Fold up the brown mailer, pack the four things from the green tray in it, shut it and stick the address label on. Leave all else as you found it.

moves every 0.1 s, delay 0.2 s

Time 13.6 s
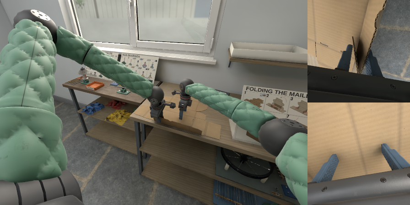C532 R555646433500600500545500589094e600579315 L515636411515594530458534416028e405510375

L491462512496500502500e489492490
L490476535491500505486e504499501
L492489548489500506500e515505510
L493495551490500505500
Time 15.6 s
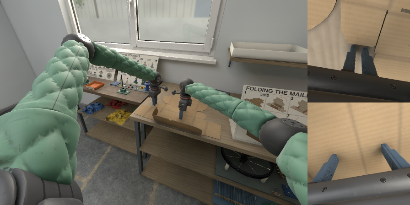C532 R555645433500600500545500589094e600579315 L507646468500600500451500413014e428528388

L505500497
hold
L503499497
L503497497502501499500
L504495497504501497500
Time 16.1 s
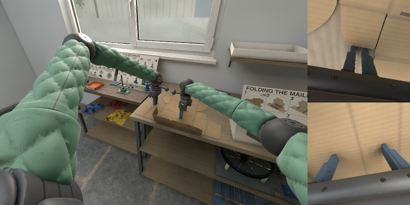C532 R555645433500600500545500589094e601579315 L508646467500600500451500413014e429528389

L504492497507500496500
L504490497508500495500
L505489496507498495500
L506489495505495495500
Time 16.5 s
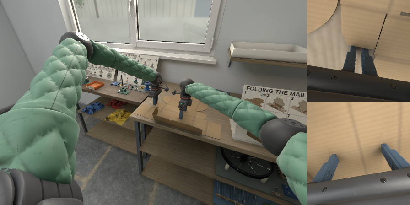C532 R555645433500600500545500589094e601579314 L509644467503600508451508413014e425525386

L507488494503494496500
L507487494500495498500
L508488494497497500500
L509489494494499501500
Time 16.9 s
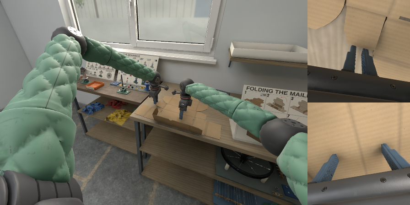C532 R555645433500600500545500589094e601579314 L510640467507599515458517411013e423521385

L510490494493501502500
L512490493492502503500
L514490492492502503500
L516491491493503502500
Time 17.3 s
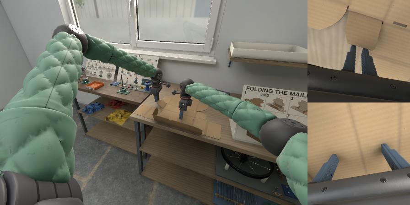C532 R555645433500600500545500589094e601579315 L512635465503600508458508410014e427521386

L520492489
L526493486e523500505
L529498484498500497500e519505505
L529505485497500493500e514514507
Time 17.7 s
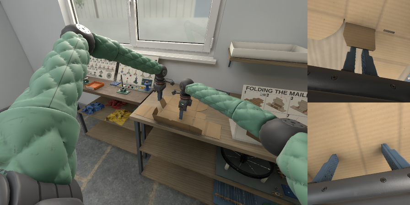C532 R555645433500600500545500589094e600579315 L519632462500600500455500411014e434519387

L527514486495500490500
L524519487495500490500
L518518490497500493500
L513515492498500496500e514517507
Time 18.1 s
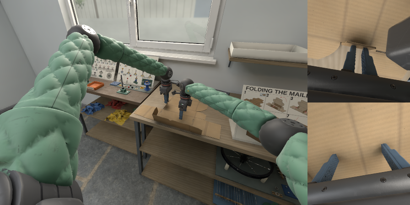C532 R555645433500600500545500589094e600579315 L531636456510599494455500411014e435525389

L507511495e515510505
L503507497e513508504
L500503499e510507503
L499498499e507506502
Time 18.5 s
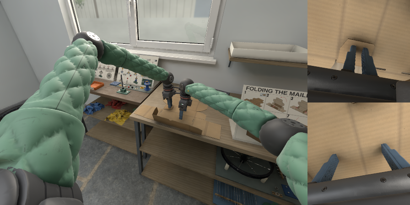C532 R555645433500600500545500589094e600579315 L536643453515599492455499411014e438527390

L496481497e500497499
R500503497 L494463495500498500500e493487495
R505486493 L495466492501485499500
R512466485501499500460 L498482488501471498500
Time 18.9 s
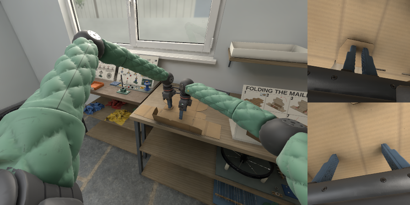C532 R555645433500600500545500589094e600579314 L535639453515598492455500411014e435522388

R515456472504500499460 L500492484501464498500
R512462460506500497460 L501495481501465498540
R511467453507500497460 L499498479501464498540e516476493
R510470452507500497477 L498500481500463498540e516480494
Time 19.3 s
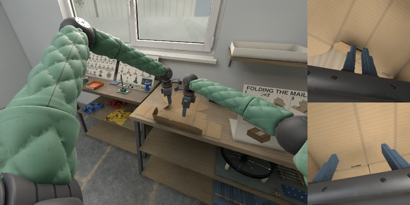C532 R559633424502600504545496589081e618571306 L534632447520598501495502400014e433511382

R508475451506500497500 L498500481500463498540e517484496
R505481450506500497500 L497501481500463498500e525479494
R499493451506500497500 L498500481501465498500e531478493
R496503449507500496500 L498501481500465499500e525487496
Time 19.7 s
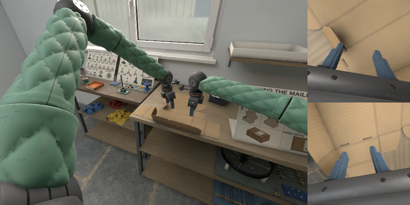C532 R562623407507599513545485588048e634566297 L533632441520597511542502409075e436501379

R493509451506500496500 L498504483500469499500e517499501
R491511454505500497500e516517485 L498509485500473499500e514506505
R492516461505500498500e511547485 L498514489500481499500e508516510
R495523469505500498500e506571485 L500519494500491499500e499527516
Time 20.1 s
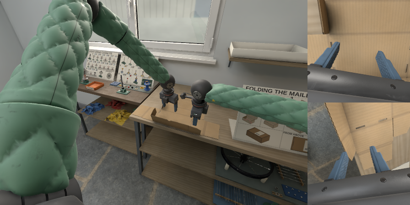C532 R560624384513596524543473586048e648567286 L532634433513597521583501444079e446491375

R498529476504500498500e500574485 L500522498e493535519
R501534490e495562488 L500519499e493533517
R504537503e492545493 L500513499e496527513
R504525506e494524498 L500508498e498522510
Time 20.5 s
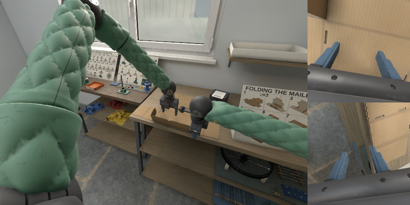C532 R558634372515594531543466584048e649594279 L531643431512597523589500455079e443500380

L500506499e498520509
R500500499 L500507499e501518509
L500507499500500500500e504514507
R501500500
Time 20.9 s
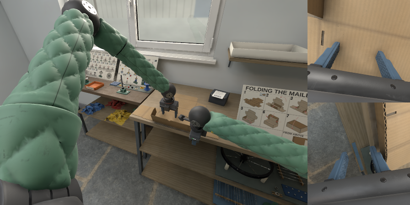C532 R560642375515594531543466584048e648599278 L532645432512597523589500455079e440504382

hold
hold
hold
hold
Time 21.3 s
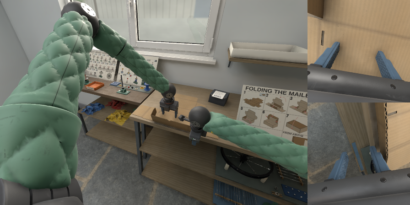C532 R560643375515594531543466584048e648599279 L532645432512597523589500455079e439505383

R499498500
hold
R500498499
hold
hold
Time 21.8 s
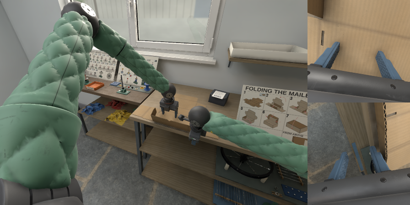C532 R560643375515594531543466584048e648599279 L532645432512597523589500455079e439505383

R508491513500499500500
R514485527500498500500
R510485532
R501489529
R489489527
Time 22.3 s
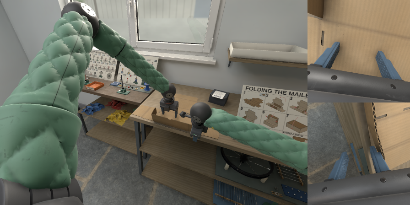C532 R563639383515594530541466585047e647596282 L532645432512597523589500455079e439505383

R481489524
R474492516
R472495509501500500485
R473497506e479498517
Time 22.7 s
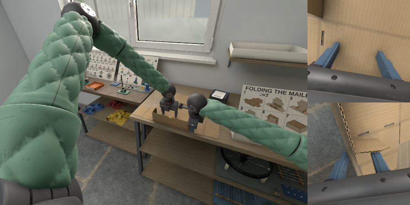C532 R558635394515594530541466585047e638594290 L532645432512597523589500455079e439505382

R474498504501500500468
R477501500
R481502497500500500492
R490501497
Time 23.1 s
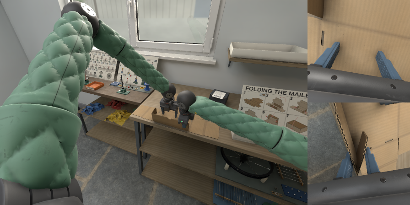C532 R547635396515594531541466584016e631593296 L532645432512597523589500455079e439505382

R494499499501499500518 L501507498
hold
hold
hold
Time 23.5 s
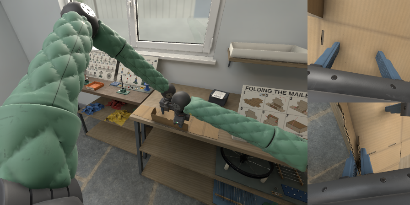C532 R544636396516594531541465584012e630594297 L531645432512597523589500454079e439505383

R501495498
R501477493
R502459490499500501500
R517461499495500502500
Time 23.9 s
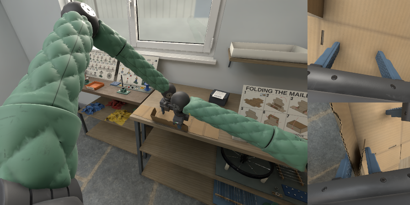C532 R543635395515594531541465584028e630592297 L532645432512597523589500454079e440505382

R534477513491500504486
R545488523490500505500
R546494526490500505500
R545502526491500504500
